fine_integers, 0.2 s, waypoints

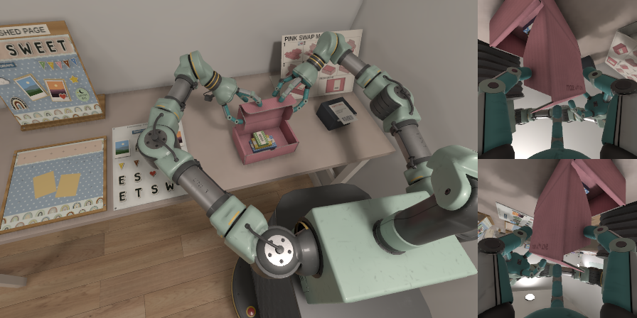R 574 22 193, -37 65 -66, -93 -32 20, 90, tips 0 -53 147, 47 27 146, -46 26 147. L 552 164 193, -16 -73 -66, 98 -3 -20, 90, tips 0 53 147, 46 -27 146, -45 -26 147. Base. Camera -29 343 822, 51 -15 -85, -18 -98 7
57391,2218,19276,-20572,15989,10863,9026,0,-5262,14696,4664,2706,14645,-4597,2607,14698,55222,16401,19273,17359,18372,-9745,8985,0,5318,14665,4596,-2682,14615,-4525,-2639,14662,0,0,0

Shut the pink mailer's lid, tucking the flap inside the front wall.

53669,2464,17246,-23392,14140,9804,8876,0,-5320,14731,4416,2603,14657,-4631,2620,14699,51797,14965,17313,20366,17048,-8942,8934,0,5285,14731,4489,-2599,14580,-4557,-2655,14663,-2,-6,1
